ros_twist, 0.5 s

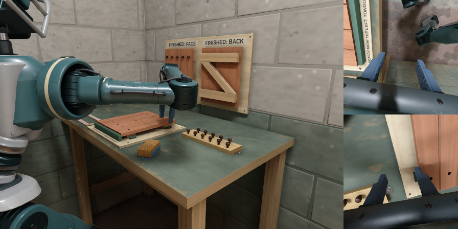R 437 -360 86, 7 14 -99, 50 85 15, 54. L 279 2 115, 1 0 -100, -80 61 0, 61. Base. Camera -481 -709 361, 91 32 -26, 33 -94 -1

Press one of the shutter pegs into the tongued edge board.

right_twist: {linear: {x: 0.030, y: -0.166, z: -0.002}, angular: {x: -0.23, y: 0.14, z: 0.00}}
right_gripper: {position: 0.054}
left_twist: {linear: {x: 0.000, y: 0.000, z: 0.000}, angular: {x: 0.00, y: 0.00, z: 0.00}}
left_gripper: {position: 0.061}
cmd_vel: {linear: {x: 0.000, y: 0.000}, angular: {z: 0.000}}
